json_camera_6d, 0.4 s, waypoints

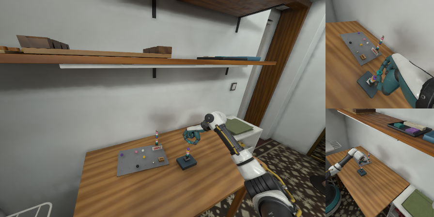R 159 209 685, -20 95 22, -72 -30 63, 5, tips 18 32 106, 18 60 108, 7 45 62, -10 43 56, -22 42 51. Base. Camera 628, 3 -92 -40
{"arm": {"position": [0.159, 0.209, 0.685], "rotation": [-0.669, 0.027, -0.743, -0.715, -0.295, 0.633], "gripper": 0.005, "thumb": [0.018, 0.032, 0.106], "index": [0.018, 0.060, 0.108], "middle": [0.007, 0.045, 0.062], "ring": [-0.010, 0.043, 0.056], "little": [-0.022, 0.042, 0.051]}, "base": [0.000, 0.000, 0.000]}

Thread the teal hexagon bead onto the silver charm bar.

{"arm": {"position": [0.159, 0.219, 0.690], "rotation": [-0.669, 0.028, -0.743, -0.715, -0.296, 0.633], "gripper": 0.000, "thumb": [0.018, 0.036, 0.104], "index": [0.019, 0.054, 0.104], "middle": [0.007, 0.045, 0.062], "ring": [-0.011, 0.043, 0.056], "little": [-0.021, 0.041, 0.051]}, "base": [0.000, 0.000, 0.000]}
